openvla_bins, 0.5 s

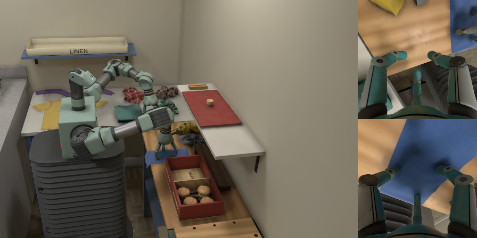R -77 200 1985, -4 88 48, 22 48 -85, 85, tips 0 -51 147, 44 26 147, -43 25 146. L -148 -5 2135, 18 94 29, 44 19 -88, 50, tips 0 33 147, 28 -17 146, -28 -17 146. Base. Camera 1156, 4 -87 -49

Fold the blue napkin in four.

123 112 111 140 117 122 118 128 130 127 125 127 128 130 127 128 120 142 117 110 107 123 142 128 140 128 138 122 128 118 122 128 128 128 128
